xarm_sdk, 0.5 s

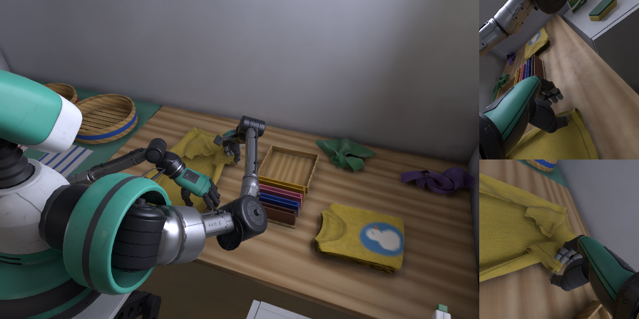R 637 -150 865, 3 3 -100, 66 75 4, 30, tips 15 24 125, 21 69 126, 4 70 125, -13 70 122, -27 72 109. L 377 -151 870, 0 -6 -100, -5 100 -6, 34, tips 15 -22 124, 21 -71 125, 4 -72 125, -13 -72 122, -28 -74 109. Base. Camera -257 -536 1680, 71 29 -65, 35 -94 -3
right.set_servo_cartesian([636.7, -150.3, 865.0, 177.9, 0.1, 138.7])
right.set_gripper_position(267)
right.move_thumb(15.1, 24.3, 124.6)
right.move_index(21.2, 69.4, 125.6)
right.move_middle(3.9, 69.6, 125.5)
right.move_ring(-12.6, 69.7, 121.7)
right.move_little(-27.2, 71.5, 109.4)
left.set_servo_cartesian([377.0, -151.3, 870.0, -176.5, -0.3, -176.9])
left.set_gripper_position(303)
left.move_thumb(15.2, -22.3, 124.1)
left.move_index(20.8, -71.4, 125.4)
left.move_middle(4.3, -71.6, 125.3)
left.move_ring(-12.6, -72.0, 122.1)
left.move_little(-27.6, -74.1, 109.3)
base.move(0.0, 0.0, 0.0)

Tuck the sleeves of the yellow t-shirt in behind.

right.set_servo_cartesian([636.7, -150.3, 863.0, 177.9, 0.2, 138.7])
right.move_thumb(15.0, 23.9, 124.6)
right.move_middle(4.0, 69.4, 125.7)
right.move_ring(-12.6, 69.8, 121.7)
right.move_little(-27.2, 71.7, 109.4)
left.set_servo_cartesian([377.5, -149.0, 867.6, -176.3, -0.2, -176.8])
left.set_gripper_position(302)
left.move_thumb(15.2, -22.0, 124.1)
left.move_index(20.7, -71.9, 125.2)
left.move_middle(4.5, -72.0, 125.3)
left.move_ring(-12.8, -71.7, 122.1)
left.move_little(-27.3, -73.7, 109.2)
